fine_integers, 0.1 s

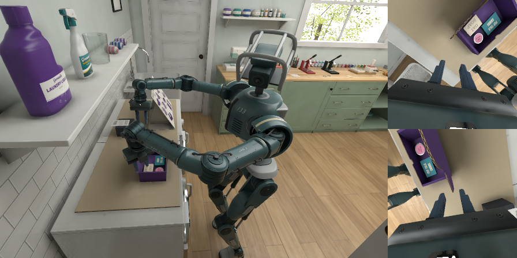R 602 -173 1068, 0 23 -97, 99 -15 -3, 34. L 573 183 1066, 2 -19 -98, -87 -48 8, 36. Base. Camera 448 818 1671, -12 -82 -55, -99 12 4
60173,-17290,106812,-22528,-19242,-2260,3379,57263,18319,106567,25729,-15067,1631,3566,0,0,0

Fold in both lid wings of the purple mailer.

61075,-16401,107166,-21376,-20533,-2134,3379,59055,17000,107069,24529,-16803,1728,3566,-2,-17,0
